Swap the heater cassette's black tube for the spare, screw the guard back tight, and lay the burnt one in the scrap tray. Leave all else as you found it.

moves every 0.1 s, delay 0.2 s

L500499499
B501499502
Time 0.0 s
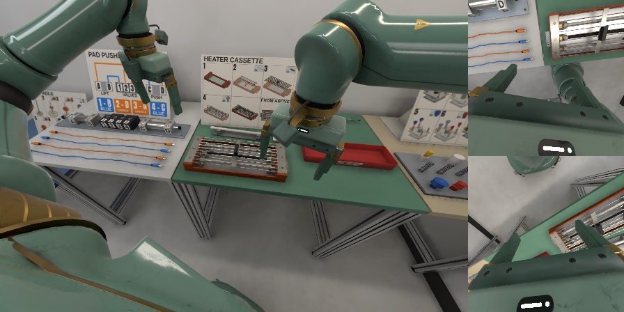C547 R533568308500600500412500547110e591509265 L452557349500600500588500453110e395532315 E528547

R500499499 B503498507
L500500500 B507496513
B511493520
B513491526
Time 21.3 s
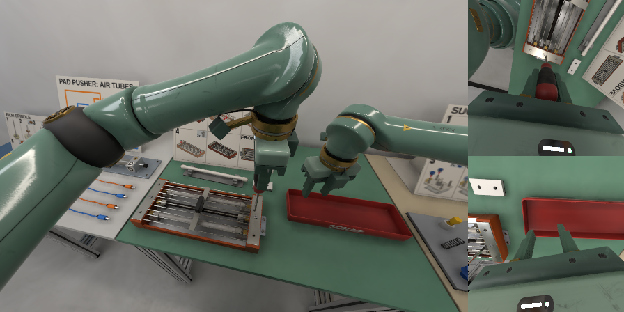C542 R560596316500600500600500509046e625539285 L518568305500600500508500600029e448535298 E492543

L501504498
L498503498
L496503497
L498503498
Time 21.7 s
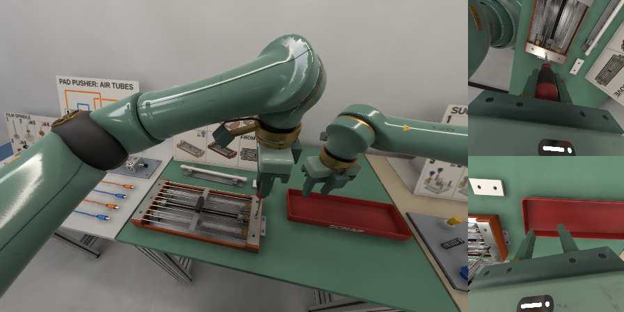C542 R560596316500600500600500509046e625539285 L519571303500600500508500600029e449536298 E492543

L501503500
hold
hold
hold
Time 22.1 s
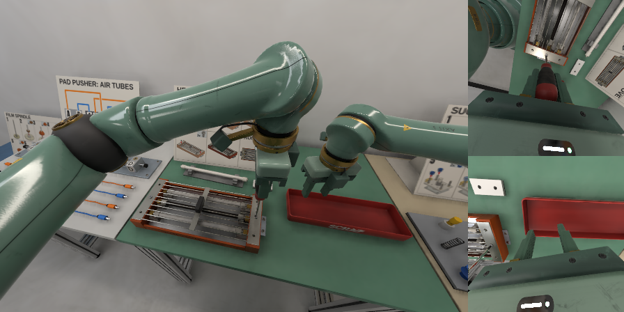C542 R560596316500600500600500509046e625539286 L518572303500600500508500600029e448537299 E492543

L500502500500475500500
L500503500500450500500
L500503500499441501500
L500503500499440501500
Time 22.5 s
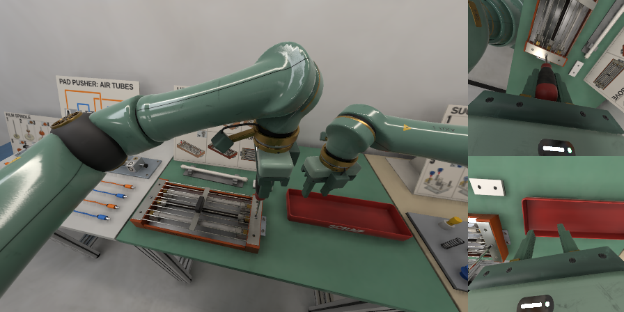C542 R560596316500600500600500509046e625540286 L519572303501600501472500596029e447533299 E492543

L500502499499441501500
L499502498500441500500
L500502498499441500500
L500501499498441500500
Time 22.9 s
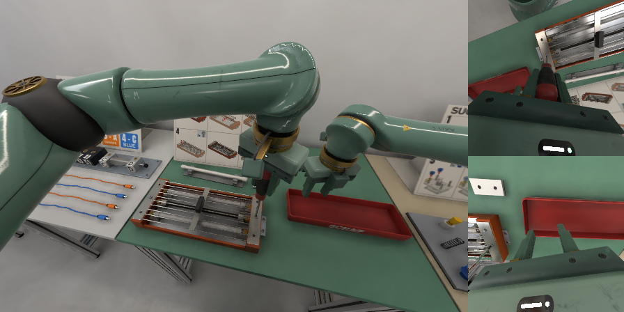C542 R560596316500600500600500509046e625540286 L519572303500600501412500548029e446520296 E492543

L500500499499440500500
L500500498499441500500
L501500498499440500500
L501500499499441500500
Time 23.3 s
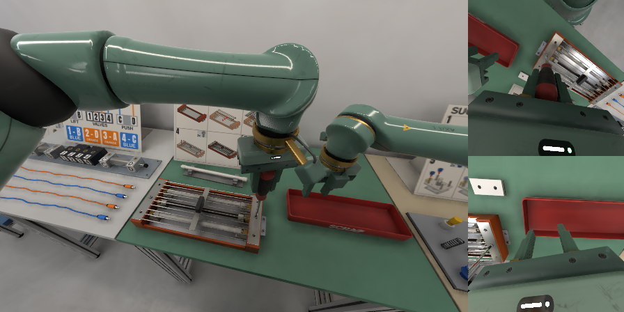C542 R560596316500600500600500509046e625539286 L518572303500600501408500462029e447508292 E492543

L501500499499441500500
L500499499500441500500e507481488
L500499499500441499500e503490493
L500499499499442499500e501497498
